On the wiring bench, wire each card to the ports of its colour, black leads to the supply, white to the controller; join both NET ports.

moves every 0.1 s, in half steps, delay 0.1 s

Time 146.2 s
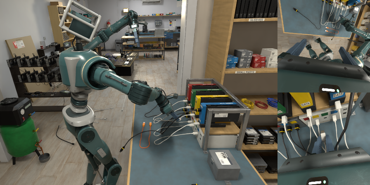C523 R557650487561579499499500400015e501574423 L499547584516589458490459409110e428536629

R545548496e527512530
R544530498
R540514500
R530506499
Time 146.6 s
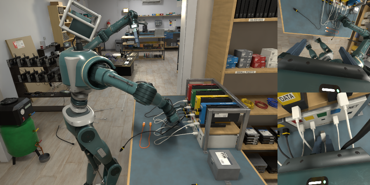C523 R567662485561579499499500400015e506577429 L499547584516590458490460409110e428536629

R518500500
R510500501
R504500501
hold
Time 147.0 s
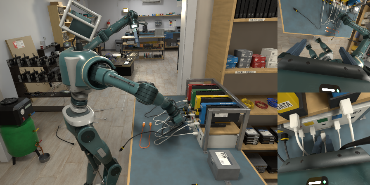C523 R572663485561579499499500400015e508578430 L499547584516589458490459409110e428536629

hold
hold
hold
hold
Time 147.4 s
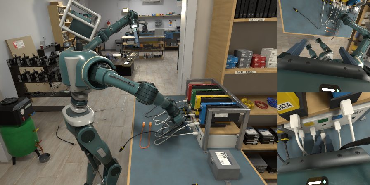C523 R572663485562579499499500400015e508578430 L499547584516589458490459409110e428536629

hold
R501500498
R505500497
R508498494500502503500
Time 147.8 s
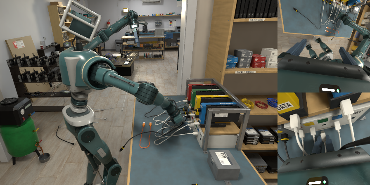C523 R572663485562579499499500400015e508578430 L499547584516589458490459409110e428536629

R508498494
R507498495
R508498496
R510498495
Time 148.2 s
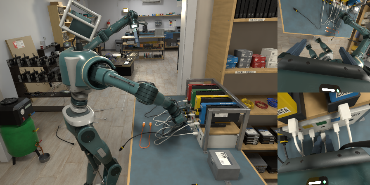C523 R574662484561580499498500400015e508578430 L499547584516589458490459409110e428536629

R507500495
R507500495
R510500498
R511500499
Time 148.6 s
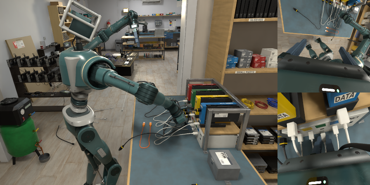C523 R575662483561579499498500400015e508578430 L499547584516589458490459409110e428536629

R513500500500500500500
R510500501
R511500499
R516500500
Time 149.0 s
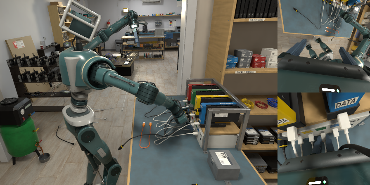C523 R577662482561580498498500400015e508578431 L498547584516589458490459409110e428536629

R517500499
R520500498
R523500498
R523500498
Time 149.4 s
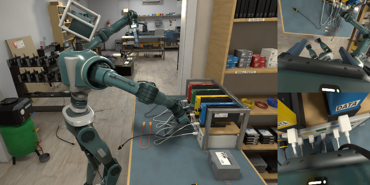C523 R578662483560580499498500400015e509578432 L498547584516589458490459409110e428536629

hold
hold
hold
hold
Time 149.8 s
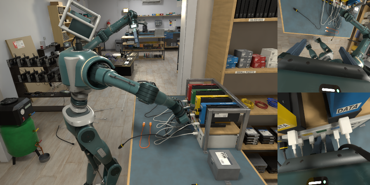C523 R579662483559580499498500400015e509578432 L498547584516589458490459409110e428536629

R508500499
R500500500
hold
R500500500
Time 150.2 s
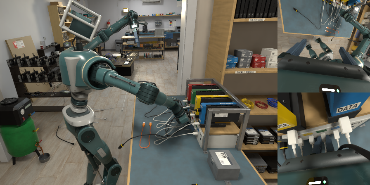C523 R579662483560580498498500400015e509578432 L499547584516589458490459409110e428536629

hold
hold
R497500500
hold
hold
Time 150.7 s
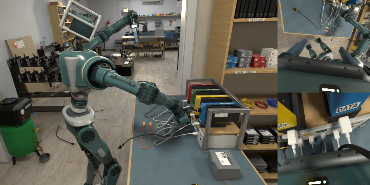C523 R579662483561579499498500400015e509578432 L499547584516590458490459409110e428536629

R497500500500500500510
hold
hold
hold
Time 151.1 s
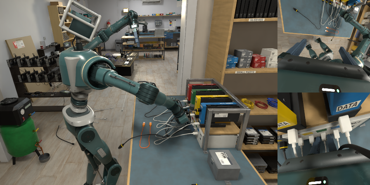C523 R579662483561579499498500400025e508578432 L499547584516589458490459409110e428536629

hold
hold
R487496500
R472486499
R442464500500498503500
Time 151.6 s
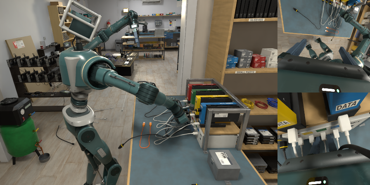C523 R577662483561579499498500400025e508578431 L499547584516589458490459409110e428536629

R419438502500496506500
R425416502501490511500
R440404506499482517513
R444420513496468520500
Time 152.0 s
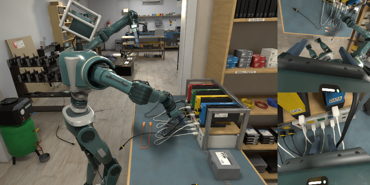C523 R563649483557582501502500400025e500573421 L499547584516589458490459409110e428536629

R443444520495454522500
R449468523494446519500
R456484521494442516500
R460496519493442515500
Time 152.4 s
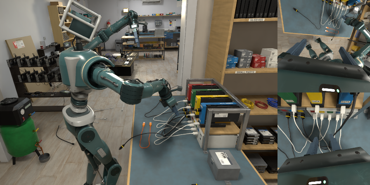C523 R551635487542590514533499406038e492569415 L499547584516589458490459409110e428536629

R463500519491442513500
R463502519490442512500
R463502519488440511500
R462504517487442510500
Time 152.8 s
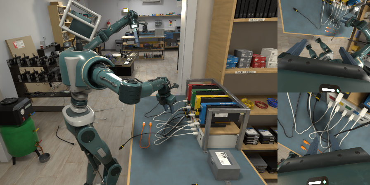C523 R542635491524594523571500429038e491569415 L499547584516589458490459409110e428536629

R461506514486442507500
R460508510485440505500
R458510509483440504500
R458512506485442503500
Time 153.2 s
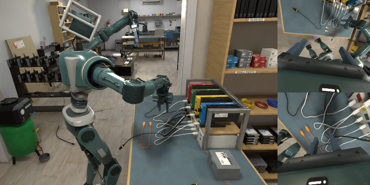C523 R533636494508598520595499468038e495569417 L499547584516590458490459409110e428536629

R455514504489442501500
R450516497494440500500
R448520493500442503500
R445526487506442505500
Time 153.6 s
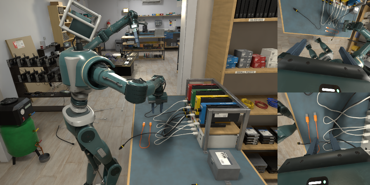C523 R523639494499599513599500513038e496570419 L499547584516589458490459409110e428536629

R443530483511442509500
R444532479511442512500
R447534476510442513500
R445536475507444514500
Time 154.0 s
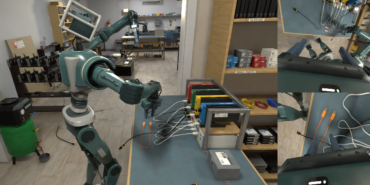C523 R512644491487598517586503550038e492569415 L499547584516589458490459409110e428536629

R442536472502444513500
R435542468497444510500
R428550465490446505500
R425556462486448498500
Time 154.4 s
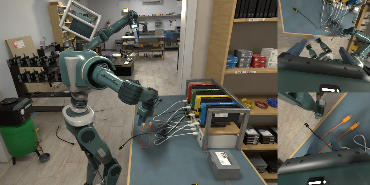C523 R497654484470595509552508585038e492569415 L499547584516589458490459409110e428536629

R426558463484454494500
R427566469483462483500
R431570476486472473500e538540535
R446560486492482472500e539542541
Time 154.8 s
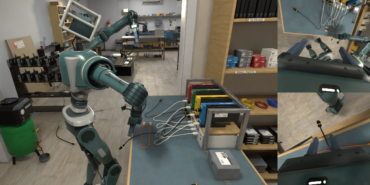C523 R481667476475596488520517596038e496575419 L499547584516590458490459409110e428536629

R467546493497492476500
R480528496499498486500
R493512499
hold
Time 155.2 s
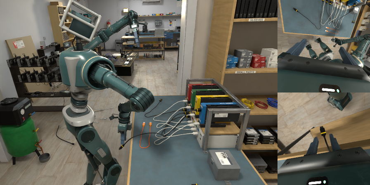C523 R472677474493598483515518597038e503583426 L499547584516590458490459409110e428536629

hold
hold
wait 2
R491508498497494497500
R486516498494488492500
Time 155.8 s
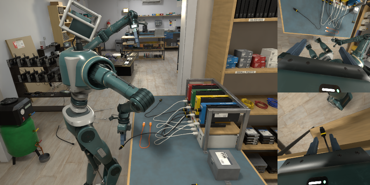C523 R471678474493598483515518597038e503583426 L499547584516589458490459409110e428536629

R488524495493486489500
R495528493495488490500
R497522495497492495500
R500514497
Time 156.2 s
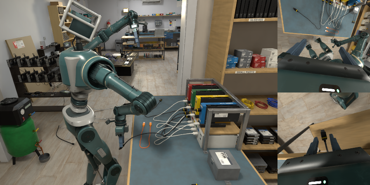C523 R469683473501598478507522597038e506590432 L499547584516589458490459409110e428536629

hold
hold
R498500499500500500462
hold
